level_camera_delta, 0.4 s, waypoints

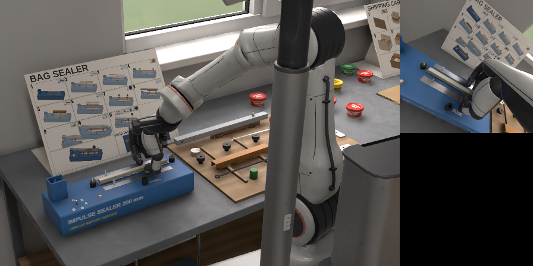R -142 823 1348, -5 100 -4, -54 0 84, 10, tips 24 44 155, 25 89 157, 9 61 104, -14 58 88, -31 57 81. Base. Camera 887, 0 47 88, 100 -1 0

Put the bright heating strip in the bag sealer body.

R502494502500500500496t500504500i500496500m500500502r500499505l501499503 B500500500
